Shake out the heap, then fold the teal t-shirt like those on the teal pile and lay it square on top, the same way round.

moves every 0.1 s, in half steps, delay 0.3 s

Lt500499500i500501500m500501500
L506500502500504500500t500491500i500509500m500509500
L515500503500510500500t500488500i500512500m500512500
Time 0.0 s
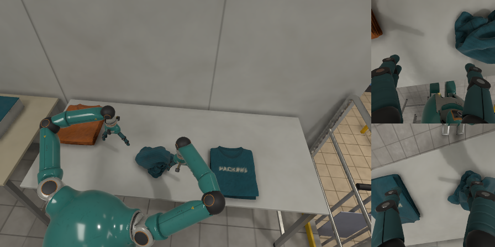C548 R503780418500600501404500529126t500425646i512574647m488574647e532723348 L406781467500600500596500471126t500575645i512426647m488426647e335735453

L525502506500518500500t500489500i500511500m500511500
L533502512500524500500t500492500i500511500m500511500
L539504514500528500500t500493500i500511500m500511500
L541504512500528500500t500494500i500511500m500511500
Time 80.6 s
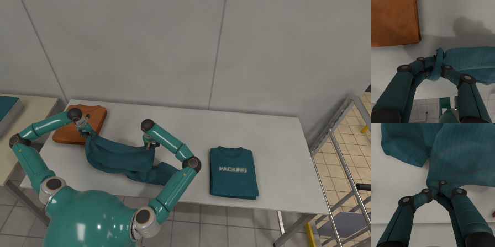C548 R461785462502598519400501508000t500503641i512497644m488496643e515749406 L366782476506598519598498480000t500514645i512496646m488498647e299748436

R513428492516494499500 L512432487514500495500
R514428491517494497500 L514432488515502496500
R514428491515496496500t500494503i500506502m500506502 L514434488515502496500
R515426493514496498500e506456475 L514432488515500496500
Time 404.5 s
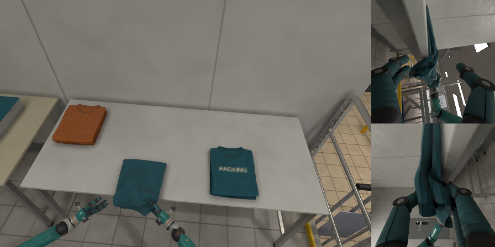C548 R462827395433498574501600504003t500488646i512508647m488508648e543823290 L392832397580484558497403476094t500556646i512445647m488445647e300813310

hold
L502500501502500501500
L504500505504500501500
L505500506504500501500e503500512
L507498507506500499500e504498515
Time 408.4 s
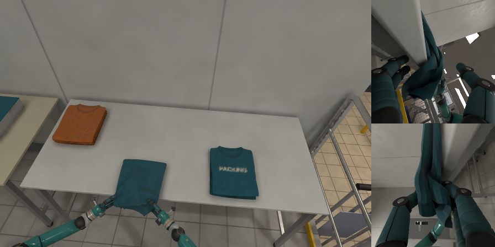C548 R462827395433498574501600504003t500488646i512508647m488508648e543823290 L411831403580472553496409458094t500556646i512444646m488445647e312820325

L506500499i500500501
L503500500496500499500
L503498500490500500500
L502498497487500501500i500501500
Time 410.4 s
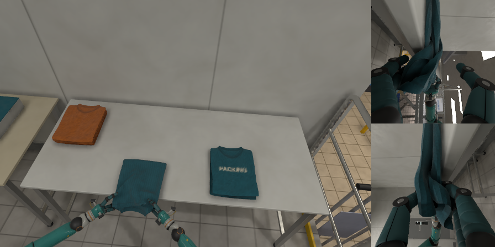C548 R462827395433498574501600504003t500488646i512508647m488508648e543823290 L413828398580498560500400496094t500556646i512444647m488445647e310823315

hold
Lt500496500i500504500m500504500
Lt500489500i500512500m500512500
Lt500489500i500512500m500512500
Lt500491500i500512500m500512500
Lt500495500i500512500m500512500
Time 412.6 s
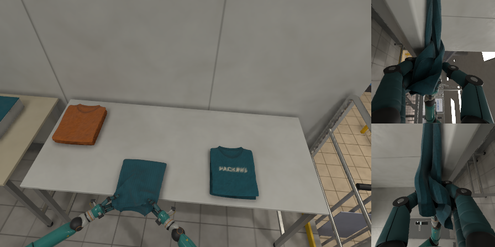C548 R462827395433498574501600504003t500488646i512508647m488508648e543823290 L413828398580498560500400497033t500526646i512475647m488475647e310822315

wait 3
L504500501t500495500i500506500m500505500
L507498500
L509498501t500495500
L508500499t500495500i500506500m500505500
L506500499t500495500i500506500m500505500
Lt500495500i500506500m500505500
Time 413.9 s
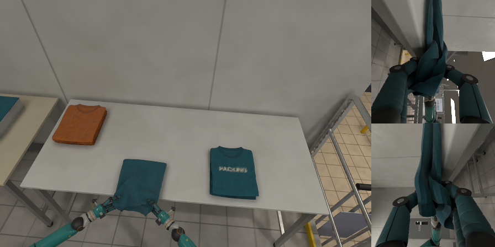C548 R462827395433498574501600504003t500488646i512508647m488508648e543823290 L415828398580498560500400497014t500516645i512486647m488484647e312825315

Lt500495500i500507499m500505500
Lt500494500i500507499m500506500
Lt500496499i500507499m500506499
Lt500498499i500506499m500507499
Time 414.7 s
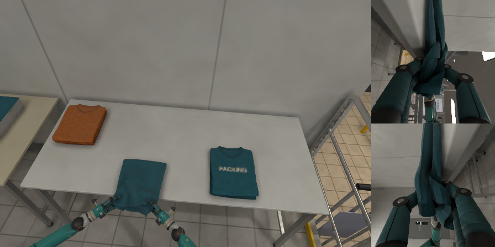C548 R462827395433498574501600504003t500488646i512508647m488508648e543823290 L415828398580498560500400497005t500514647i512491649m488492648e312825315

Lt500478490i500518492m500515492
Lt500468482i500526487m500523486
Lt500467480i500527485m500525485
hold
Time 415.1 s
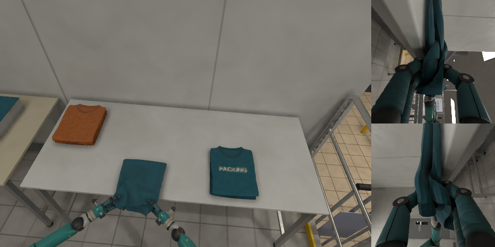C548 R462827395433498574501600504003t500488646i512508647m488508648e543823290 L415828398580498560500400497003t500513647i512492648m488494648e312825315

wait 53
R500492500494500501500 L499492502496500499500
R502484501490500500500 L499484502490500500500
R503478500487498501500 L499476502486500502500
R504474501482500501500 L498470503482500501500
R503470502479500502500 L498466506480500500500e517514497
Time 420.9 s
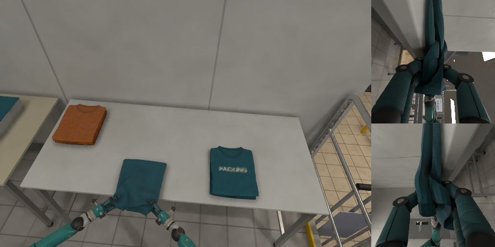C548 R462825395433499574500600501003t500488646i512508647m488508648e546819292 L415826399580499560500400499002t500512646i512492648m488494647e313826314

R503470502479500502500 L498466506482500501500
R505472504480500500500 L498468506482500501500
R504472505480500500500 L499468504482500501500
R504470505480500500500 L499468504480500503500
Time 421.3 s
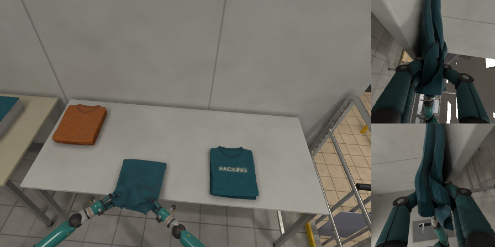C548 R462820395432507573499599490003t500489646i512508647m488509648e552809298 L415821399580507559501401511002t500512646i512492648m488494647e316829312

R504470505480500500500 L500468507479500502500
R503470507479500502500 L500468507480502500500
R501470508479500502500 L501468508482502501500
R503470510480500500500 L500468510480500503500
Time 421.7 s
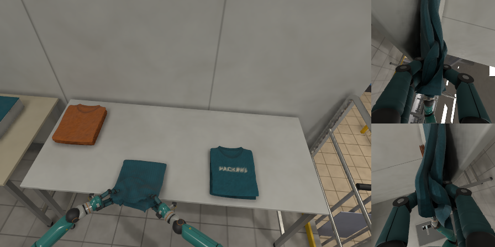C548 R463813396432518571498596473003t500489646i512509647m488509648e559788308 L415813401580518558503404527002t500512646i512492648m488494647e319829318

R503470510482498501500 L500470510479500502500
R502470511482498501500 L502470511480500500500
R502470514480500500500 L503470512480500503500
R502470514479500502500 L502470514480502503500
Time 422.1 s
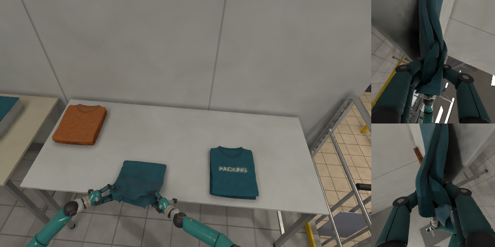C548 R463808398432527568496592460003t500489646i512509647m488509648e560775313 L415807402580527554504408540002t500512646i512491648m488494647e320827325

R502470514479500502500 L501470513480502500500
R503472512483500500500 L502472511482500501500
R502474511486500499500 L502476511484500501500
R502478511484500501500 L503478510486500502500
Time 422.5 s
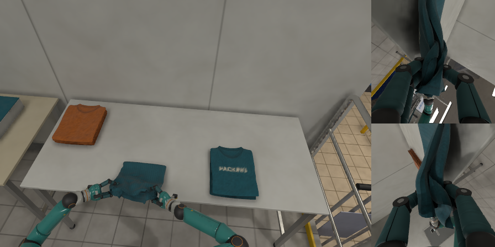C548 R463801400431536562495583445003t500489646i512509647m488509648e558755319 L415800405579537549505416555002t500512646i512491648m488494647e321820338

R500478510486500499500 L501478508486500502500
R500478510487500501500 L500480510487500501500
R500480510487502501500 L500480510487500501500
R505476514486502499500e447410516 L502476511484500501500
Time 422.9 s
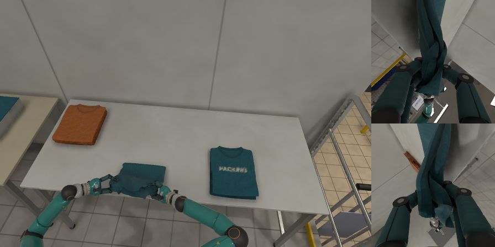C548 R463795403430543557494576436003t500489646i512509647m488509648e553738322 L416795407579543544506423564002t500511646i512491648m488494647e323815346

R505468516483502500500e432398515 L502470514482500501500
R506464519480502500500e448428507 L501468516480502503500
R504468518480500500500e469462505 L503468517480502503500
R504470518480500500500e476474505 L503468520482500501500
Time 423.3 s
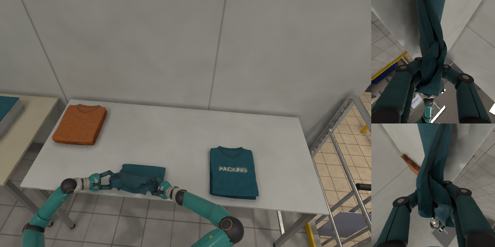C548 R463790405430548553493569428003t500489646i512509647m488509648e542720325 L416790410578548539506431572002t500511646i512491648m488494647e325809352

R503468520479500502500e474476508 L502468521482500501500
R503468520479502502500e476480510 L500468520480500503500
R502466521479502502500e476482510 L503466520480500503500
R501466518479502502500e473484513 L504466518479500502500
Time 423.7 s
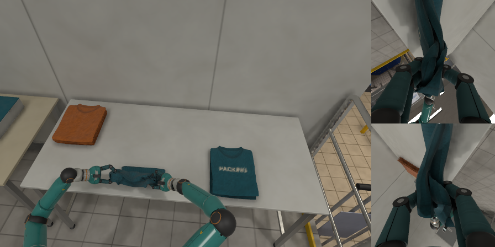C548 R464784409429554546493560420003t500489646i512509647m488509648e537714326 L416784413578554532507441580002t500511646i512491648m488494648e327802359

R501466518479500502500e473486513 L503466517479500502500
R500464517482500501500e478490514 L501464516482500501500
R501464516482500501500e482496514 L501466516482500501500
R501464513480500503500e485498514 L502464514482500501500
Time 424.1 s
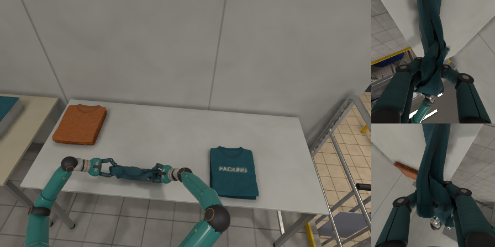C548 R464776413429560536491544411003t500489646i512509647m488509648e530709329 L417776418577560523508456589002t500511646i512491648m488494648e333791368

R502466511479500502500e487502515 L502466511480500503500
R500462510482500501500e489504515 L501464508482500501500
R501464508482500501500e489506515 L501462508482500501500
R500462507482500501500e489506515 L501462508483500503500
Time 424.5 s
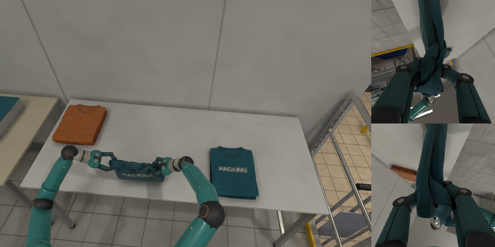C548 R464769416428563528491532406003t500489646i512509647m488509648e528709331 L417769420576563515509468594002t500511646i512491648m488493648e337785372

R500460507483500503500e490508517 L501462506483500503500
R500460507483500503500e489510519 L501460506482500501500
R500462507482500501500e486510519 L501462506482500501500
R499468504484500501500e487508518 L500468503486500502500
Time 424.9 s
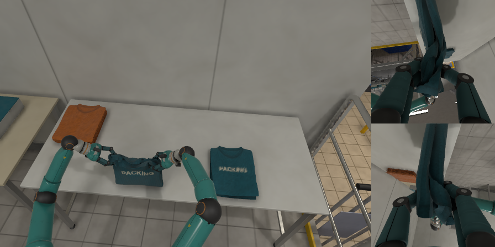C548 R465760418427566518491517402003t500489646i512509647m488509648e525710336 L417760422575566505509482598002t500511646i512491648m488493648e343773376

R499476502489500502500e492506511 L500474503489500502500e508466503
R500486500494500501500e495504506 L502486501e499478502
Re499502502 L500494500
hold
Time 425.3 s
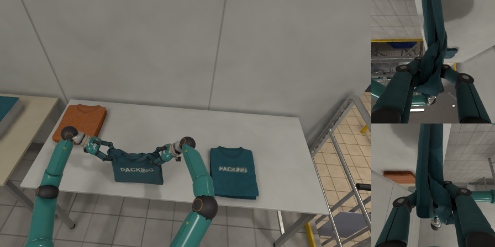C548 R465752418426567510491505401003t500489646i512509647m488509648e522712339 L417753423574567497509495599002t500511645i512491648m488493648e348764378

hold
hold
hold
hold
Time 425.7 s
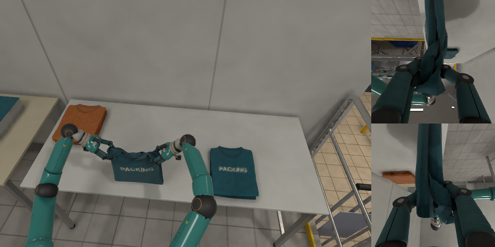C548 R465751418426567509491504400003t500489646i512509647m488509648e522712339 L417751423574567496509496599002t500511645i512491649m488493648e347763378

hold
hold
hold
hold
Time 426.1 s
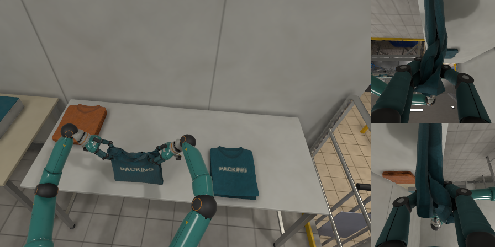C548 R465751418426567509491504400003t500489646i512509647m488509648e522712339 L417751423574567496509496599002t500511645i512491649m488493648e347763378

hold
hold
hold
hold
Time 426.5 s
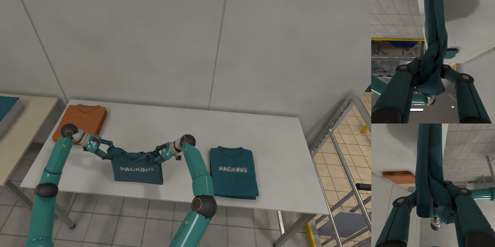C548 R465751418426567509491504400003t500489646i512509647m488509648e522712339 L417751423574567496509496599002t500511645i512491649m488493648e347763378

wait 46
R499494492498500499500 L499492492
R497488483497500500500e511496488 L497486483497500500500
R497480473497500500500e520498482 L496480472
R499478467496500499500e525500479 L496476465496500499500e475488494
R497480463496500499500e526500477 L497480463e473488493
R497484460496500499500e528502476 L495480462496500499500
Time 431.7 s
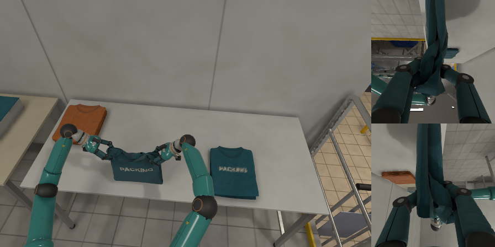C548 R464749416426567509491503400003t500489646i512509647m488509648e524712337 L417749421574567495509497600002t500511645i512491649m488493648e346763378

R497488460e528504476 L495488462
R497492460497500500500e530508475 L494492461
R497494460e530510475 L495492459
R496494458e530510475 L496494458
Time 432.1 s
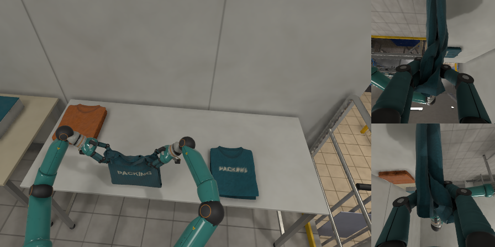C548 R464746409426567507491500400003t500489646i512509647m488509648e529712333 L416745413574567494509499600002t500511645i512491649m488493648e342761376

R496494458e529512477 L496494458
R496496458e528514478 L496494458
R496498458e528516478 L495498456
R495496456e525516479 L495496456
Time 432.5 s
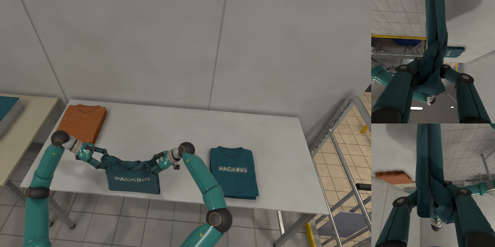C548 R463744400426567507490500400003t500489646i512509647m488509648e536714328 L415744404574567494509500600002t500511645i512491649m488493648e338763375

R495496456e525518479 L495496456
R496496458e522516479 L496498458
R496496458e522516479 L496496458
R496500455e521518481 L495498456
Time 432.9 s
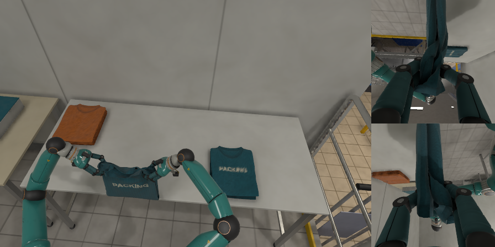C548 R462743389426567507490500400003t500489646i512509647m488509648e543718321 L414743393574567494509500600002t500511645i512491649m488493648e333765373

R496500458e520516480 L495498456
R496500458e519518481 L495500456
R496498458e517518483 L496500458
R496500458 L496500458
